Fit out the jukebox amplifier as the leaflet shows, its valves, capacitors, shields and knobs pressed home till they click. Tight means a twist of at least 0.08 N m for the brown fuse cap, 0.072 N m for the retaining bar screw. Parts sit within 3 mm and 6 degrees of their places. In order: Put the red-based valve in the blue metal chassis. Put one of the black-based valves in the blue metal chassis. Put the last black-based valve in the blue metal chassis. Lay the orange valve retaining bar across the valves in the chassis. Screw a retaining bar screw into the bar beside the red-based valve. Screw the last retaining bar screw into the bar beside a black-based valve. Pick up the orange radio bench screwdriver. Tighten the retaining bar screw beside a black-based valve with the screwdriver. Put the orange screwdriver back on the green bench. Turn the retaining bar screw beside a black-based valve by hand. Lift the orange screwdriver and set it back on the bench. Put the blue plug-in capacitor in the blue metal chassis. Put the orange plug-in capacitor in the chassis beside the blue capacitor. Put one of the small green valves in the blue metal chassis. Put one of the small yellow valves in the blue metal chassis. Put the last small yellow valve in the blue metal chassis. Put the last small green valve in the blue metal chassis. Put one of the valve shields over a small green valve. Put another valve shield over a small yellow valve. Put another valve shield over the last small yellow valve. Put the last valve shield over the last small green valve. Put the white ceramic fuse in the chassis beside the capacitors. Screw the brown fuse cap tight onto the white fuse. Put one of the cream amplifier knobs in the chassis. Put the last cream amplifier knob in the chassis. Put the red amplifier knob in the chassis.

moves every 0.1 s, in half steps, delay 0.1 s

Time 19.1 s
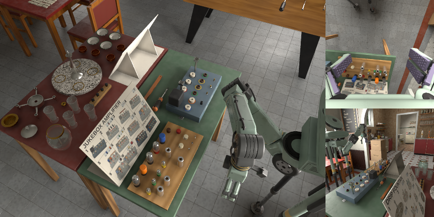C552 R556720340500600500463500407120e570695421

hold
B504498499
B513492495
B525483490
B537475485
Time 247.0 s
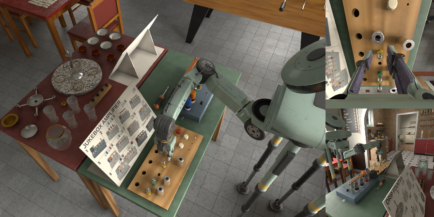C552 R496775392501600501589499454034e541716470

R491512481
hold
hold
hold
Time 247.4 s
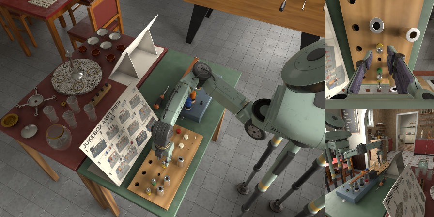C552 R495776389500600500589500454034e539717468

hold
hold
R499516502
R499534502
R500542500
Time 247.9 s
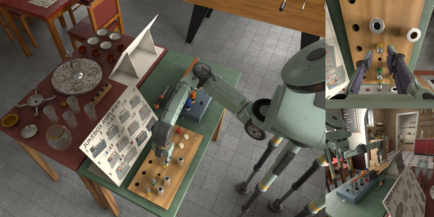C552 R495779390500600500589500454034e539719469

R500542500
R500532500e498506499
R500520500502500501474e498500499
R500508500
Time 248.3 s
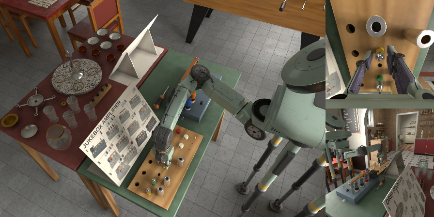C552 R495787390500600500589500454034e538722469

R500506500
hold
hold
hold
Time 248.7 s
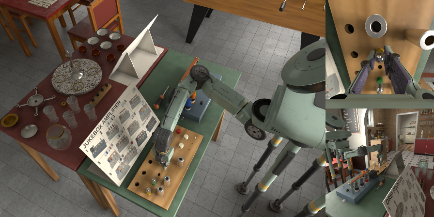C552 R495788390500600501589500454019e537722469

hold
hold
R500502500
hold
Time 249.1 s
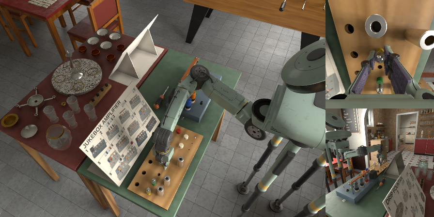C552 R495788389500600501589500454018e537722469

hold
R500482500
R501460502
R503426511e517466507
R509402526e529454515
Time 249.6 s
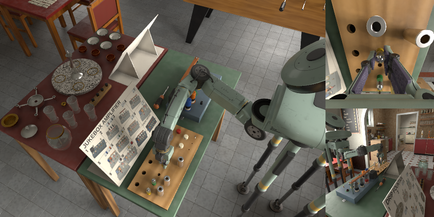C552 R495782390500600500589500454018e539718470

R524394555e554454538
R538396586e573460556
R547408611e590474569
R553430621501500498500e598492574
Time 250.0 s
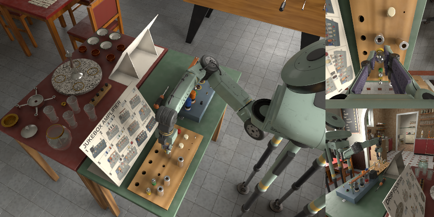C552 R501759404499600500589501454018e555710481

R554462625e600510572
R553486627e600524566
R555498628e605532561
R555502628e617516548
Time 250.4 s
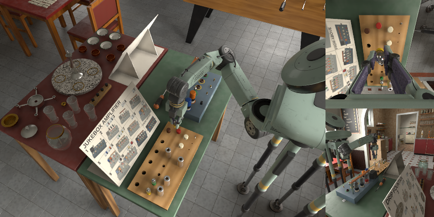C552 R513751431499600500589501454018e577715496

R555502630e625504536
R554500625e625496521
R554500625e620498511
R555502628e609506506
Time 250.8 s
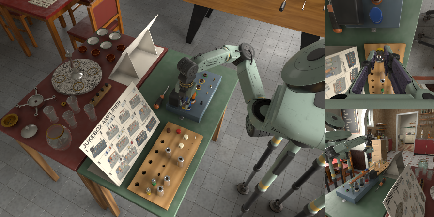C552 R525751459499600500589500454018e605715501

R555502630e604498494
R553502627e590502492
R555508628e583496486
R552522623e571500485
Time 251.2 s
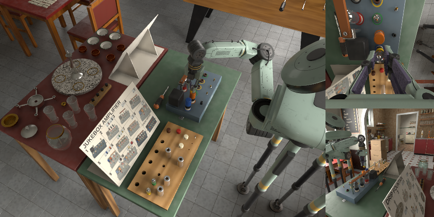C552 R537752487499600499589500454018e625716499

R547546611e555524495
R538566592e541544503
R526574563e528544504
R513564535e515534504
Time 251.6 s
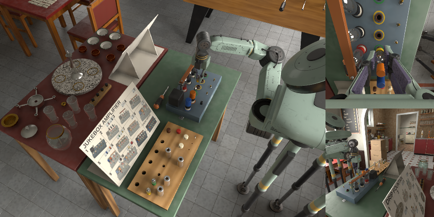C552 R547762509500600499589500454018e635723499

R504546514
R501528502
hold
R498504499
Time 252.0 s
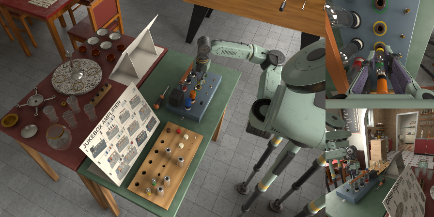C552 R548771512500600500589500454018e636727499

hold
hold
hold
R501504498
R501510498
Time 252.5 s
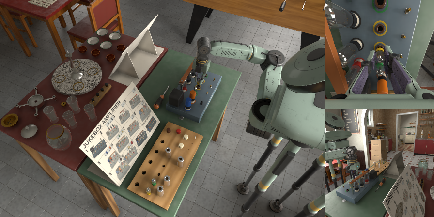C552 R548771512500600500589500454018e636727499

R500512500
R500510500
R500510500
R500512500
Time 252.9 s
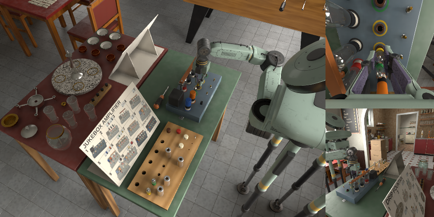C552 R548774511500600500589500454018e636729499

R500512500
R500512500
R500512500
R500510500
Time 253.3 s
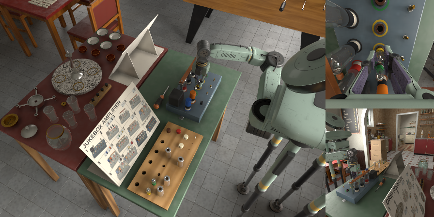C552 R548776511500600500589500454018e636730500

R500514500
R500520500e502502501
R500524500
R500528500
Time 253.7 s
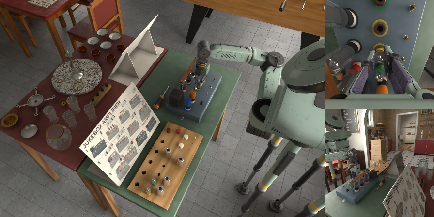C552 R548777511499600501589501454018e636730500

R500532500
R500500500
hold
hold
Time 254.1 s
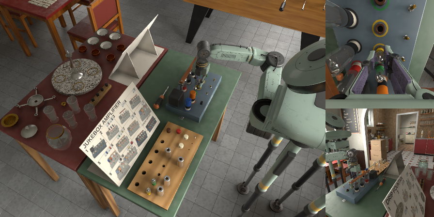C552 R548777511500600500589500454018e636730500

hold
hold
hold
R500496500500500500513
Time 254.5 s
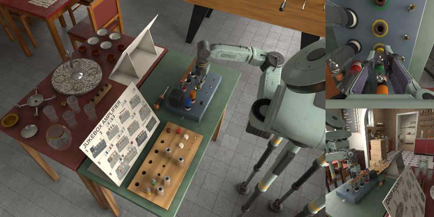C552 R548777511500600501589501454018e636730500

hold
R500496500
hold
hold
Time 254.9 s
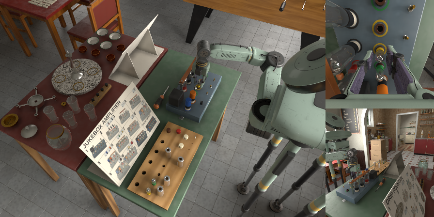C552 R548776511500600501589501454031e636730500

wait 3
R497480495
R494458486
R484434462e480458496
R471422434e470446498
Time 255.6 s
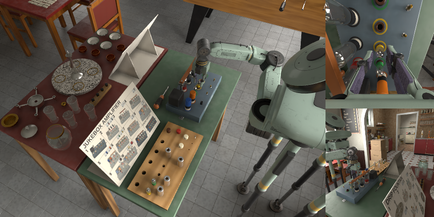C552 R547770509500600500589501454031e634725499

R458438405498498499500e456452500
R451468388498496499500e445464503
R445488380500496500500e434470504
R445498378500496500500e426472504
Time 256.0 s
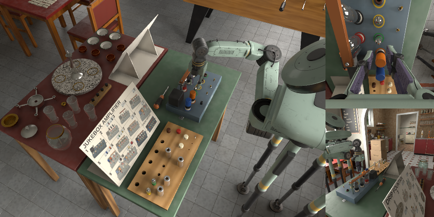C552 R537759488500600501589500455031e623716500

R446500376498494499500e419472500
R445502378498494499503e412470496
R445502380498494501500e405474490
R447502379498492501500e390502494
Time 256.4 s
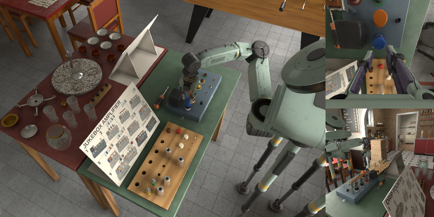C552 R525759462501600501591500459033e603709498

R446502376498490501500e379508486
R443502378498490501500e379498472
R443500378499492502500e373508464
R445500378499492502500
